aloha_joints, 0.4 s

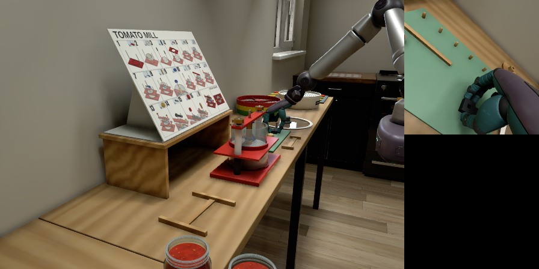R joints 65 51 42 105 -38 7 -13, 532 -203 23, 0 0 -100, 99 11 0, 21, tips 15 27 124, 24 62 125, 7 63 125, -10 41 66, -21 39 59. Torso joints 707. Base. Camera 195 1102 395, 44 -85 -29, -89 -46 0
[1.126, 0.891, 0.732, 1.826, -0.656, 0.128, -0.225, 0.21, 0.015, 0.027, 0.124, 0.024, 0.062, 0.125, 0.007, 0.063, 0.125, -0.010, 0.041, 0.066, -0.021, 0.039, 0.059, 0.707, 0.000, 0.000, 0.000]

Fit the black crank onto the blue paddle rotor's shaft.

[1.130, 0.852, 0.754, 1.842, -0.640, 0.147, -0.213, 0.04, 0.017, 0.046, 0.120, 0.022, 0.054, 0.122, 0.006, 0.054, 0.122, -0.010, 0.040, 0.061, -0.020, 0.040, 0.055, 0.707, 0.000, 0.000, 0.000]
